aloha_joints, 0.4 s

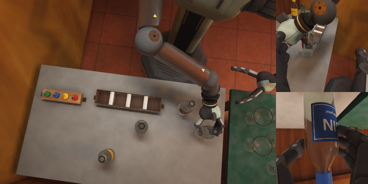R joints 93 -14 -112 83 -42 -39 56, 562 276 137, 64 42 -64, -54 84 1, 57, tips 0 -39 145, 23 34 147, 0 36 147, -23 31 147. L joints -41 39 55 133 -68 37 140, 343 288 254, 47 -85 -22, -86 -50 9, 126, tips 0 76 145, 23 -74 147, 0 -74 147, -23 -74 147. Torso joints 720. Base. Camera 718 -20 1169, -18 -8 -98, -41 91 0
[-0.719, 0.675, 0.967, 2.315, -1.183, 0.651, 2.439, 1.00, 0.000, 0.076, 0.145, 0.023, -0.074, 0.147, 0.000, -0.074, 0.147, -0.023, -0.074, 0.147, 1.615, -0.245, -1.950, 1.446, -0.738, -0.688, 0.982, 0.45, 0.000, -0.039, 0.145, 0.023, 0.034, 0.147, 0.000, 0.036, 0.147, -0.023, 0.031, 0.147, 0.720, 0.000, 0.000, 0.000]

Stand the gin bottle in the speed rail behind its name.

[-0.720, 0.674, 0.968, 2.317, -1.183, 0.650, 2.440, 1.00, 0.000, 0.076, 0.145, 0.023, -0.074, 0.147, 0.000, -0.074, 0.147, -0.023, -0.074, 0.147, 1.668, -0.201, -1.878, 1.511, -0.799, -0.670, 0.990, 0.33, 0.000, -0.005, 0.135, 0.023, 0.016, 0.143, 0.000, 0.018, 0.143, -0.023, 0.013, 0.142, 0.721, 0.000, 0.000, 0.000]
